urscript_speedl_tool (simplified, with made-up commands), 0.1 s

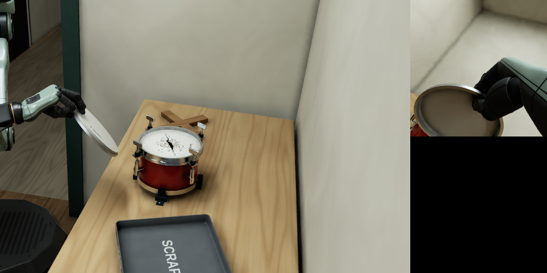R -316 748 1427, 78 53 34, 49 -85 20, 0, tips 19 52 146, 29 65 149, 7 66 148, -14 51 68. Base. Camera 1848, 5 49 87, 100 -9 0

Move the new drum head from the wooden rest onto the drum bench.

speedl(in_tool([-0.116, -0.105, 0.140, 0.01, -0.36, 0.17]), a=5)
rq_move(254)
set_thumb([-0.013, -0.012, -0.006])
set_index([0.000, 0.000, 0.000])
set_middle([0.000, 0.000, 0.000])
set_ring([0.000, 0.000, 0.000])
set_base([0.000, 0.000, 0.00])
